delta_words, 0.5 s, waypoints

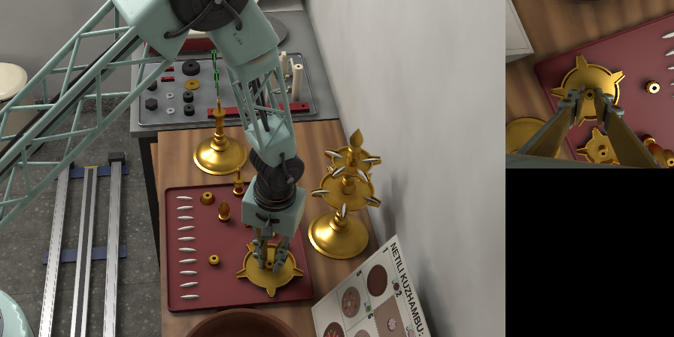R 63 1248 855, 0 100 0, -94 0 35, 22. Camera 1283, 1 74 68, 100 -2 0

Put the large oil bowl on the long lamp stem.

R left 37 up 158 away 106 ccw 1 close 6
